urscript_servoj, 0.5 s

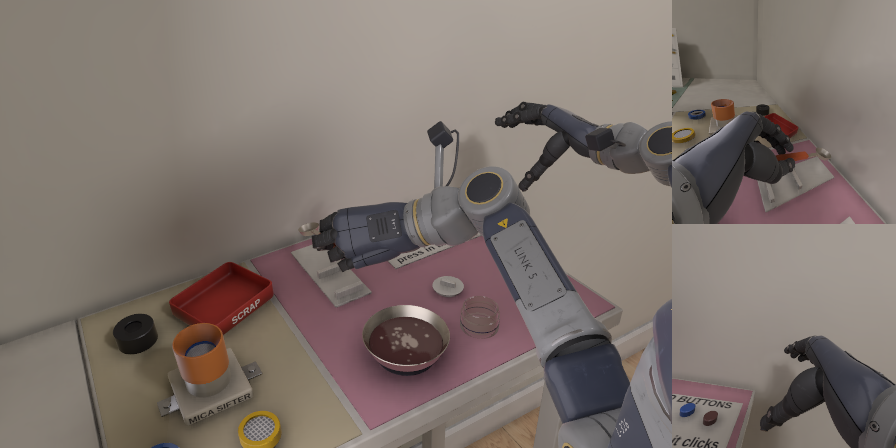R joints -72 10 104 108 41 -38 -24, 540 -310 937, 72 19 -67, 67 -41 61, 96, tips 15 -12 123, 21 106 124, 4 106 125, -13 107 122, -28 104 102. L joints -50 28 17 76 -68 -71 117, 604 28 911, 74 -13 -65, -35 -91 -22, 9, tips 15 -34 124, 23 -57 125, 6 -59 126, -10 -40 63, -21 -40 57. Torso joints 575. Base. Camera 87 460 1358, 65 -54 -53, -67 -73 -7
servoj([-1.2628, 0.1707, 1.8175, 1.8866, 0.7223, -0.6627, -0.4178]) # right
rq_move(0) # right
set_thumb([0.015, -0.012, 0.123]) # right
set_index([0.021, 0.106, 0.124]) # right
set_middle([0.004, 0.106, 0.125]) # right
set_ring([-0.013, 0.107, 0.122]) # right
set_little([-0.028, 0.104, 0.102]) # right
servoj([-0.8662, 0.4963, 0.2960, 1.3304, -1.1787, -1.2310, 2.0455]) # left
rq_move(232) # left
set_thumb([0.015, -0.034, 0.124]) # left
set_index([0.023, -0.057, 0.125]) # left
set_middle([0.006, -0.059, 0.126]) # left
set_ring([-0.010, -0.040, 0.063]) # left
set_little([-0.021, -0.040, 0.057]) # left
set_torso([0.575])
set_base([0.000, 0.000, 0.0000])

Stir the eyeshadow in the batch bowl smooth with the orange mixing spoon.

servoj([-0.8437, 0.4051, 0.2627, 1.2126, -1.2644, -1.1077, 2.2605]) # left
rq_move(255) # left
set_thumb([0.015, -0.041, 0.122]) # left
set_index([0.023, -0.055, 0.124]) # left
set_middle([0.006, -0.053, 0.123]) # left
set_ring([-0.010, -0.041, 0.059]) # left
set_little([-0.020, -0.041, 0.054]) # left
set_base([0.000, 0.000, -0.0002])
